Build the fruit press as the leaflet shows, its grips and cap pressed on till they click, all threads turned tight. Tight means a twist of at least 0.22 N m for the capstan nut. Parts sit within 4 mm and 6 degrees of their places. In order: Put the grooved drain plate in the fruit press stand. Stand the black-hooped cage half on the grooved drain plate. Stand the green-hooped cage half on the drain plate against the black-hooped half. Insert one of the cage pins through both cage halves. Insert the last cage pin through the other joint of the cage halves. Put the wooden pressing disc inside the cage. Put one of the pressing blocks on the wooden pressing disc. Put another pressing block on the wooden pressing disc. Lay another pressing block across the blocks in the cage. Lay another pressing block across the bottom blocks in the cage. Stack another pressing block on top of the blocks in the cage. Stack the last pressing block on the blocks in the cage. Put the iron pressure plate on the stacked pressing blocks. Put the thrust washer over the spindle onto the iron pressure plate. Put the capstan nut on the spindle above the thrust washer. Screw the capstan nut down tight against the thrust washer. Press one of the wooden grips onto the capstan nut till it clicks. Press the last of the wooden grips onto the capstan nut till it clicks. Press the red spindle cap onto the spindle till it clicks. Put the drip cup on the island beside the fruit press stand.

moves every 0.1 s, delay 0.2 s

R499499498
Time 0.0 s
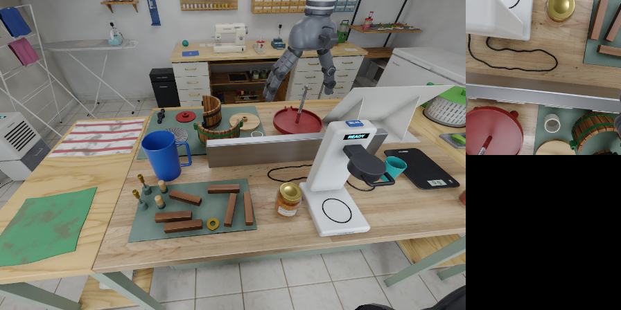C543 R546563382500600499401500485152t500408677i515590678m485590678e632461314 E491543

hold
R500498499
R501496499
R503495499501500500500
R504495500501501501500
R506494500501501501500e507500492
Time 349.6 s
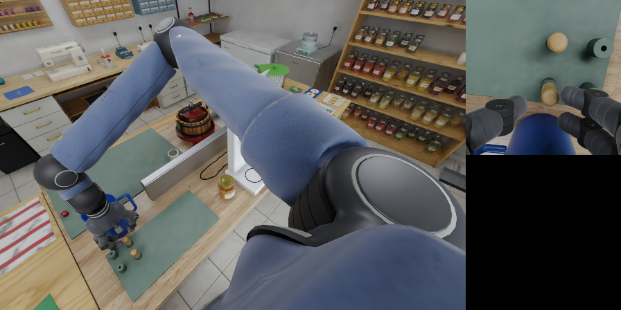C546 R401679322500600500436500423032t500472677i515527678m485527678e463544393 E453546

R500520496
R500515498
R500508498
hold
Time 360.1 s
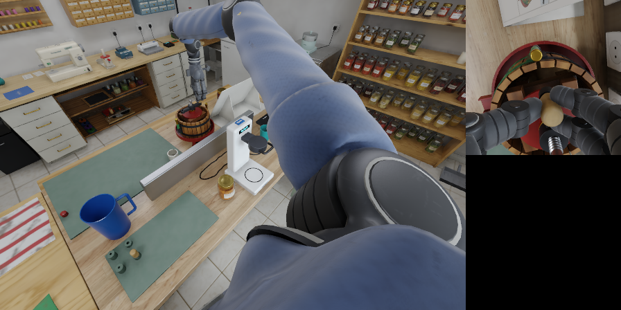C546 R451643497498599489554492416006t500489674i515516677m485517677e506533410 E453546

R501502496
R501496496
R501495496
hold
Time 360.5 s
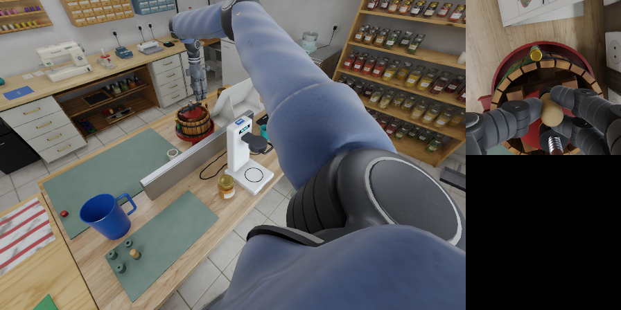C546 R452642497498599489554492416006t500489674i515516677m485518677e506532409 E453546

hold
Rt500516492i500486494m500485494
Rt500501500i500501500m500500501
Rt500499500i500502500m500502500
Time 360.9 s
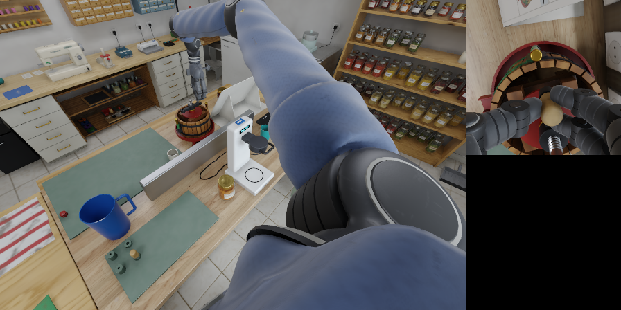C546 R452642496498599489554492416007t500488675i515516677m485518678e508531408 E453546

Rt500498500i500503500m500503500
Rt500498499i500503500m500503499
Rt500491500i500507500m500507500
Rt500487501i500510500m500508500
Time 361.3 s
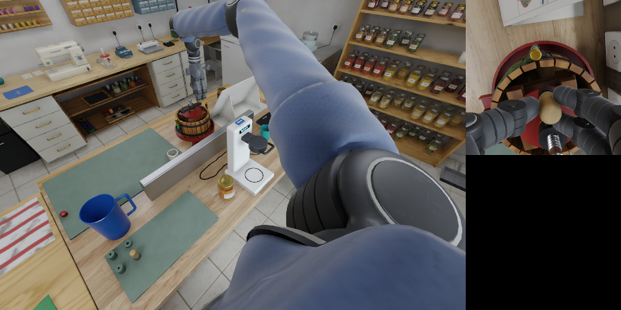C546 R452641496497599489554493416014t500484675i515520678m485521678e509531409 E453546

Ri500508500m500505500
Ri500502501
hold
hold
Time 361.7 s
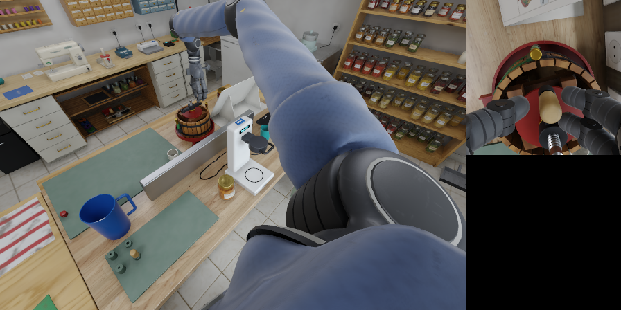C546 R452641496498599489554492416033t500472676i515528678m485527678e508531409 E453546

Ri500499500
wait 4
R502498495
hold
R502498496
hold
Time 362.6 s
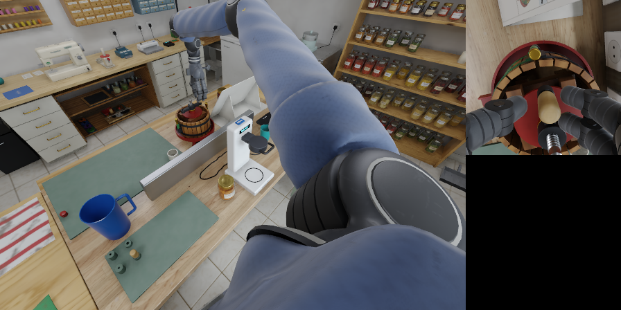C546 R452641496498599489554492416033t500472676i515527678m485527678e510530409 E453546

hold
R501484497
R501469496
R499456489
R498456479500500499500
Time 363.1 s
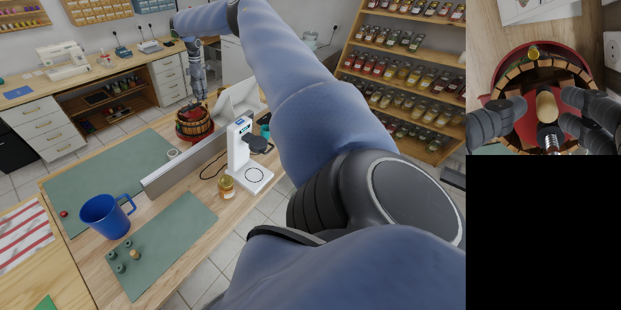C546 R452635496497599490554493416033t500472676i515527678m485527678e510527408 E453546

R495473464
R491495450500499500500
R488508442501499500500
R486511438
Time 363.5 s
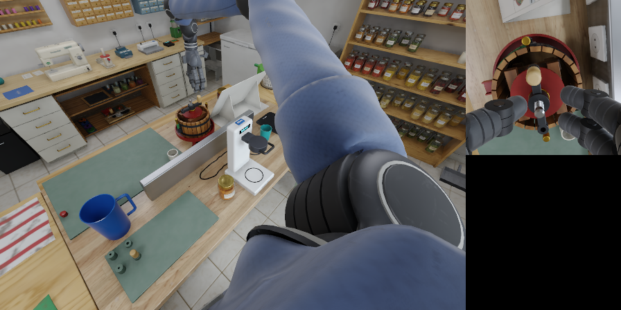C546 R450624485498600490554493416033t500472676i515527678m485527678e523517408 E453546

R485513434500500500500
R484512432
R484512432500499500500
R484512432e509505501
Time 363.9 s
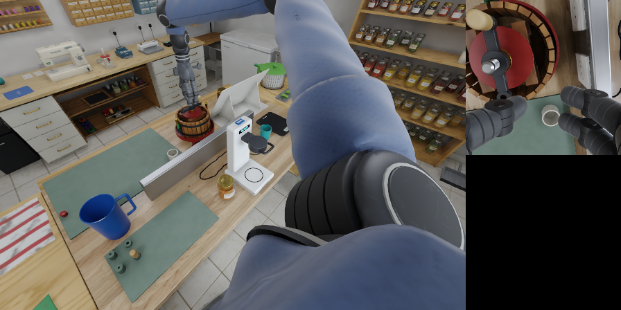C546 R444629460499600492555494416033t500472676i515527678m485527678e536517409 E453546

R485512433500500501500e504505501
R486512433500500501500e500507502
R486513432e495508502
R485513433500499500500e489507502
